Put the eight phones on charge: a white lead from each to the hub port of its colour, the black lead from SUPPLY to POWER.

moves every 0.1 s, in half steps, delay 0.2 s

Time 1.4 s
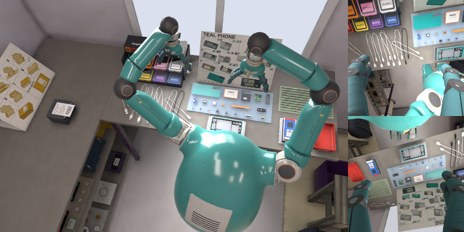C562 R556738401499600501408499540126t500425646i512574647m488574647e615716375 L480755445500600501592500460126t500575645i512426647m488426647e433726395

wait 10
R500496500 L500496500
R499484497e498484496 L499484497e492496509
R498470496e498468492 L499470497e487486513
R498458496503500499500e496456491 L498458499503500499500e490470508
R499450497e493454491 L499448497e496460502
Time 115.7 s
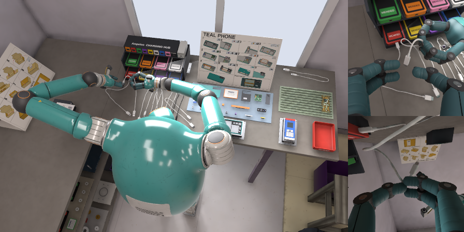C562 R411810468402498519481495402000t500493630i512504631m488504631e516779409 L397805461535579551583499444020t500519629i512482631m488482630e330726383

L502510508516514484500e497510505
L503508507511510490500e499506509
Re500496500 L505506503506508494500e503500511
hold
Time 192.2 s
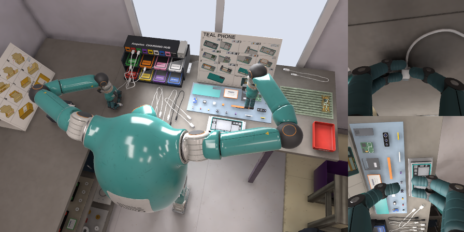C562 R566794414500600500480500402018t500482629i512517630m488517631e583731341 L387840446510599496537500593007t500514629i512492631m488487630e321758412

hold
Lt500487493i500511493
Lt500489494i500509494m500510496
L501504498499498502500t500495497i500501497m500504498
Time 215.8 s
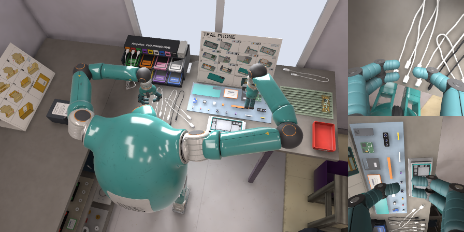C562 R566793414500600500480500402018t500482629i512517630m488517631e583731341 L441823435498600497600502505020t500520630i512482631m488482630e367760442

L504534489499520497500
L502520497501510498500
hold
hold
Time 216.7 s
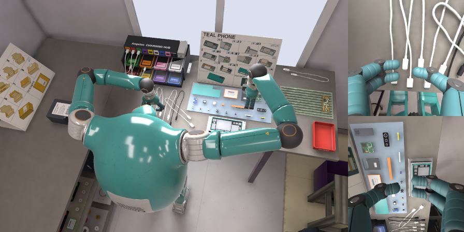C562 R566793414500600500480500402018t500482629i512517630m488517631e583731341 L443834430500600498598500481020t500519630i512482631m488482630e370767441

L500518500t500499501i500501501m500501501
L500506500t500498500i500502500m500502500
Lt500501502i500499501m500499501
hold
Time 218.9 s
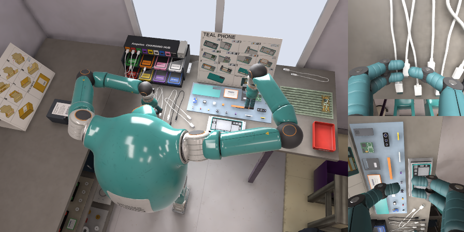C562 R566794414499600500480500402018t500482629i512517630m488517631e583731341 L439839430499600498596500472006t500512630i512489631m488489631e366768440

L419502522498552499500
L444506516500536500500
L466512510500522500500
L485510505500510500500
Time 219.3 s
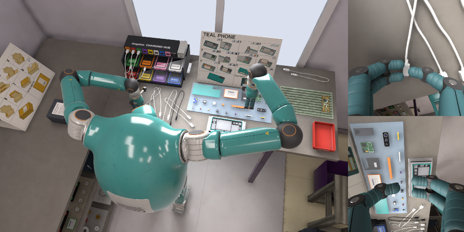C562 R566793414500600500480500402018t500482629i512517630m488517631e582731341 L420839436499600498577500436006t500512630i512489631m488489631e349760435

hold
hold
hold
Lt500497498i500503498m500503498
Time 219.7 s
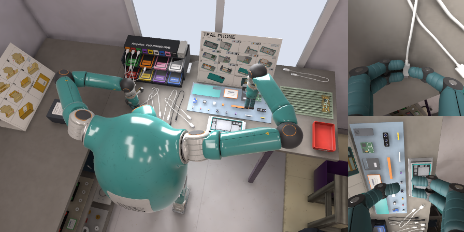C562 R566794414500600500480500402018t500482629i512517630m488517631e583731341 L415841437499600498570500429006t500512629i512489631m488489631e346759434

Lt500500501i500501500m500501500
Lt500502500i500498500m500498500
Lt500503500i500497500m500497500
Lt500505500i500495500m500495500
Lt500503500
hold
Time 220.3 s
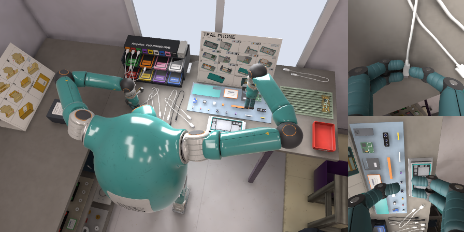C562 R566794414500600500480500402018t500482629i512517630m488517631e583731341 L415841437498600498570500429009t500514630i512488631m488488630e346759434

hold
hold
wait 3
L502504501500508500500
L504510505500512500500
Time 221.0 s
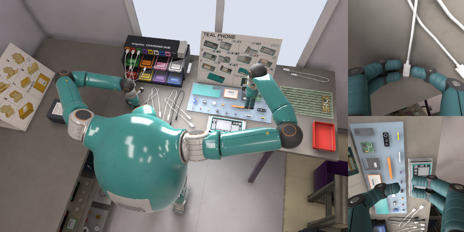C562 R566793414500600500480500402018t500482629i512517630m488517631e583731341 L415841437498600498570500429015t500517630i512484631m488484631e346760434

L504508505500508500500
hold
hold
Lt500495500i500503501m500504500
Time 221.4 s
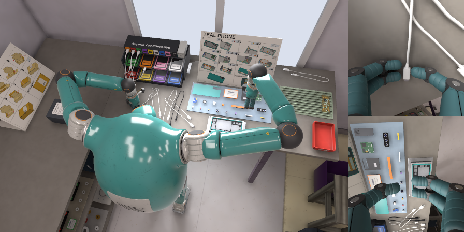C562 R566793414500600500480500402018t500482629i512517630m488517631e583731341 L416842438498600498566500425015t500517629i512485630m488484631e347760434

L501504498t500494500i500504500m500505500
hold
Lt500501500i500504501m500500501
L498504499i500504501m500499500
Lt500499499i500501500m500502499
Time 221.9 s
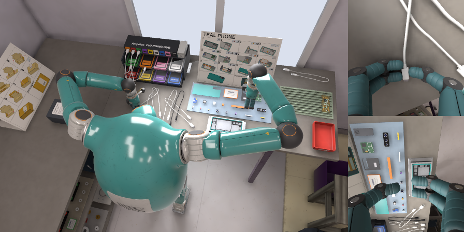C562 R566794414500600500480500402018t500482629i512517630m488517631e583731341 L416842438498600498566500425008t500512629i512488630m488487631e347760434

Lt500493496i500503498m500506497
Lt500488493i500507496m500510495
Lt500488493i500508496m500511495
L498500499i500508496
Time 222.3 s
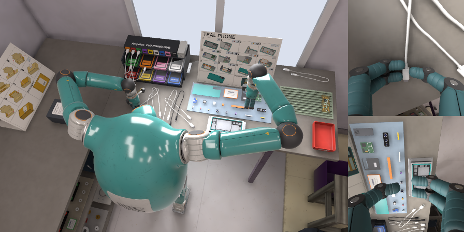C562 R566794414500600500480500402018t500482629i512517630m488517631e583731341 L416842438498600498566500425007t500513629i512490630m488488630e347760434

L498490499
L498480499t500488493i500508496
L500474500e498478503
L500478500
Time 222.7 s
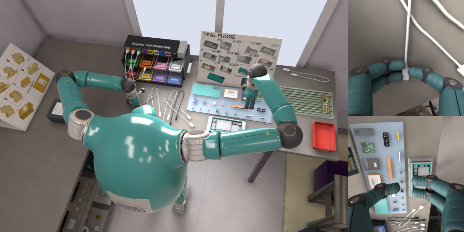C562 R566794414500600500480500402018t500482629i512517630m488517631e583731341 L416841438498600498566500425005t500512629i512491629m488488630e347760434

L500486500
hold
hold
hold
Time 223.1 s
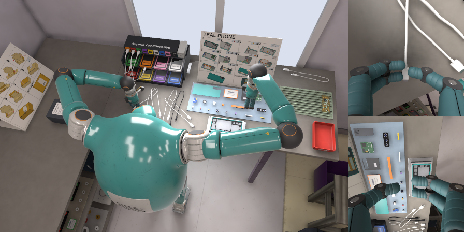C562 R566793414500600500480500402018t500482629i512517630m488517631e583731341 L416837438498600498566500425005t500511629i512491629m488488630e346756435

L483498501
L460494504
L432492504
L409490504
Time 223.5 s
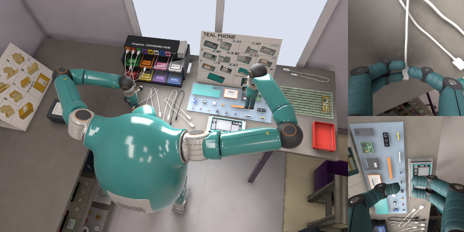C562 R566794414499600500480500402018t500482629i512517630m488517631e583731341 L413836438498600498566500425005t500511629i512491629m488488630e345756434

L396488506
L398484507
L430484507
L473484510
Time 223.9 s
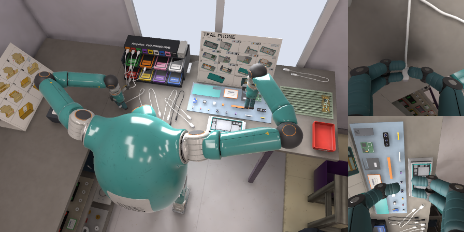C562 R566793414499600500480500402018t500482629i512517630m488517631e582731341 L393834439499600498566500425005t500511629i512491629m488488631e330748424

L536490510
L586496507499498502500e559524561
L597498505499482502500e568528566
L581498504502462501500
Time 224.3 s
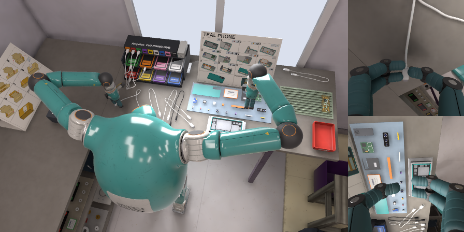C562 R566793414500600500480500402018t500482629i512517630m488517631e583731341 L393831441499600498566499425005t500511629i512491629m488488631e326745420

L556500503502444501500
L539498505503430499500
L531500502501426498500
L527500505500426500500
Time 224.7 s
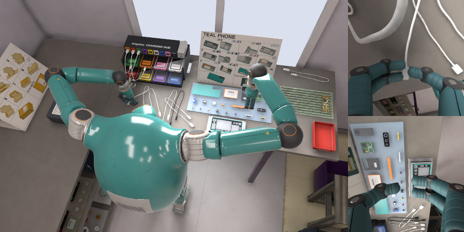C562 R566793414500600500480500402018t500482629i512517630m488517631e583731341 L409831442498600498587500450005t500511629i512491629m488488631e339751431

L525500508500424500500
L524500507500424500500e517510510
L521500508502424501500e517508510
L519500511501424503500e516510508
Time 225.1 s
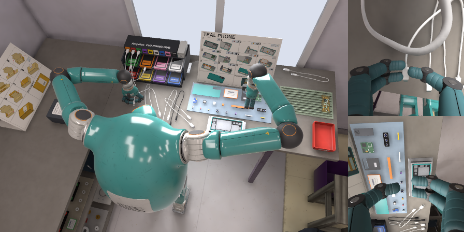C562 R566794414500600500480500402018t500482629i512517630m488517631e582731341 L415831443500600498600500505005t500511629i512491629m488488631e343755433

L517500515500424500500e513512505
L513502517500424500500e510510503
L508502519500424500500
L506498522502424501500
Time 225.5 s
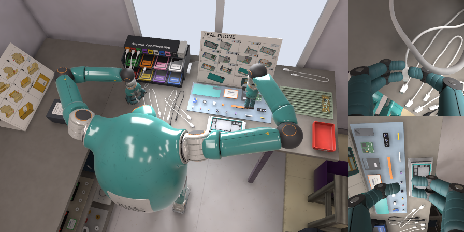C562 R566794414500600500480500402018t500482629i512517630m488517631e582731341 L419831446501600499581500559005t500511629i512491629m488488631e346757435

L502502520499424502500
L501502522499424502500
L501502522500426500500
L501502522502426501500
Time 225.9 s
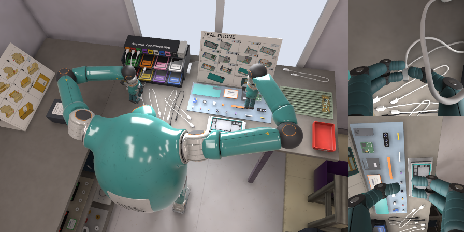C562 R566794414500600500480500402018t500482629i512517630m488517631e582731341 L420831450501600499535501594005t500511629i512491629m488488631e348759435

L503504523502424501500
L503504523500424500500
L503504523499426502500e508504502
L504504524499426502500e511504504
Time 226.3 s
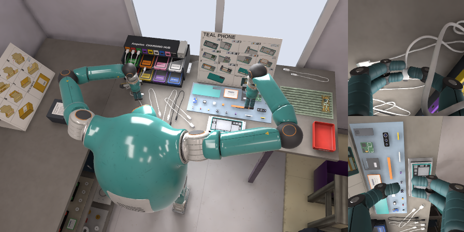C562 R566794414500600500480500402018t500482629i512517630m488517631e582731341 L420831456501600500479500598005t500511629i512491629m488488631e349762435

L505504526500424500500e510508503
L502506527500424500500
L503506530500424500500
L507506532500428500500
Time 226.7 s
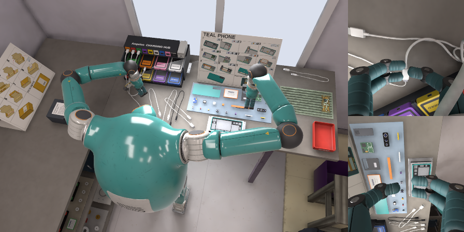C562 R566794414500600500480500402018t500482629i512517630m488517631e583731341 L421832461501600500429501571005t500511629i512491629m488488631e351763436

L507508535500444500500
L507508539502460501500
L507508539502478501500
L508506533
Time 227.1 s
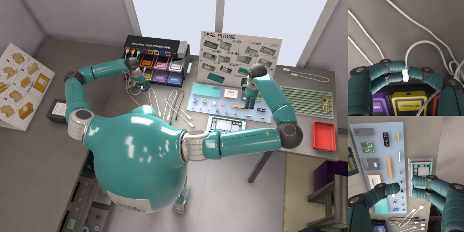C562 R566793414500600500480500402018t500482629i512517630m488517631e582731341 L422834468501600500405501530005t500511629i512491629m488488631e354766437

L505504519
hold
hold
hold
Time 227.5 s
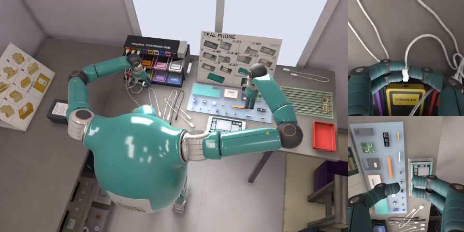C562 R566794414500600500480500402018t500482629i512517630m488517631e582731341 L424835474501600501403501524005t500511629i512491629m488488631e359767438

L499502509t500488492i500509495m500512494
L500502516502502501500
L502500515
L502498513502500501500
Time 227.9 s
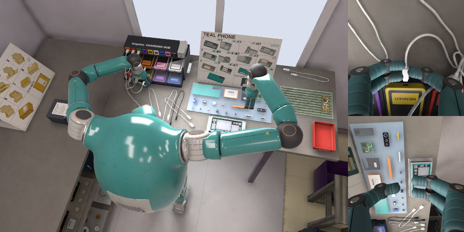C562 R566793414500600500480500402018t500482629i512517630m488517631e582731341 L424835475501600501403501524005t500511629i512491629m488488631e359767438

L502498513
L503498514
L503498514
L503498518
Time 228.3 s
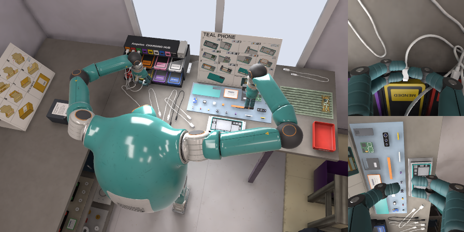C562 R566793414500600500480500402018t500482629i512517630m488517631e582731341 L424835478500600501403500525005t500511629i512491629m488488631e360767439

L504498521
L503498523
hold
hold
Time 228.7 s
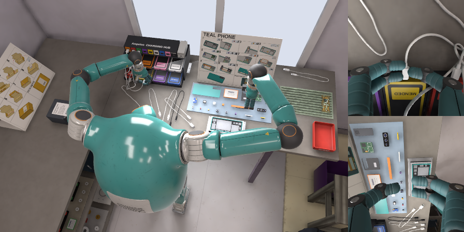C562 R566793414500600500480500402018t500482629i512517630m488517631e582731341 L424835479500600501403500525005t500512629i512491629m488488631e362767439

hold
L500498507t500489493i500508496m500511494
L499500502t500495496i500502498m500505497
L498502499t500503499i500495500m500498499
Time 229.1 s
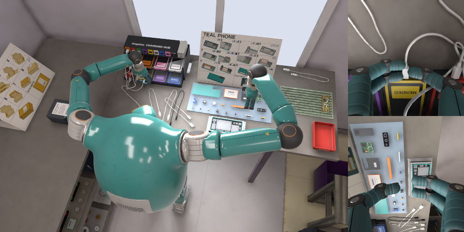C562 R566793414500600500480500402018t500482629i512517630m488517631e582731341 L425835479500600501403500525005t500512629i512491629m488488631e362767439

L499498497t500506501i500493501m500495500
L500482496t500506501i500492502m500495500
L505466487500502500500t500505501
L526458471500510500500t500502500i500498501m500499500
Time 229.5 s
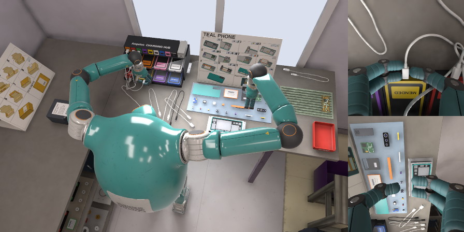C562 R566794414500600500480500402018t500482629i512517630m488517631e583731341 L424834479500600502403500525012t500515629i512487630m488486630e361767439

L546460458500524500500
L552470452498546499500t500499500
L545486452497564501500
L536494456500572500500
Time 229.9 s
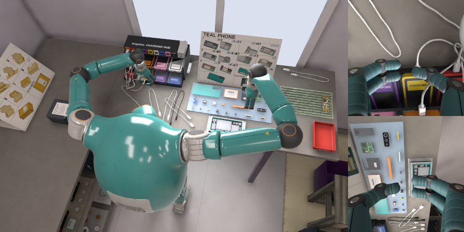C562 R566794414500600500480500402018t500482629i512517630m488517631e582731341 L431826472501600502407500538018t500518629i512483631m488483631e362764440

L528496456501574498500
L522498455498574499500
L518500457498574499500
L516502461500574500500
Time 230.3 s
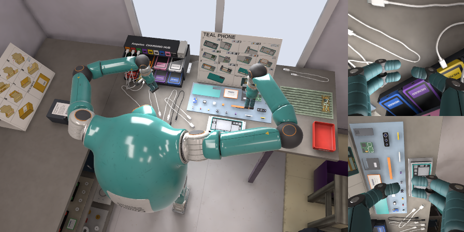C562 R566794414500600500480500402018t500482629i512517630m488517631e583731341 L439825462502600502441500581017t500517630i512484631m488483631e366763441

L514502462500574500500
L513502459500574500500
L513504459498574499500
L513504459498576499500e510492503
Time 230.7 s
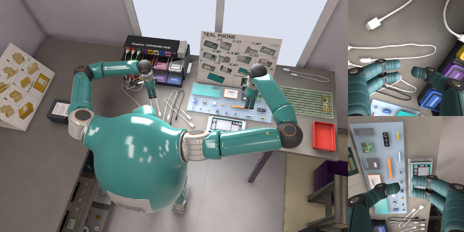C562 R566794414500600500480500402018t500482629i512517630m488517631e583731341 L442825453502600500493500600017t500517630i512484631m488483631e367762442

L513502459500576500500e511490504
L514502457500574500500e514494504
L515506455498574499500e516498505
L515506455498572499500
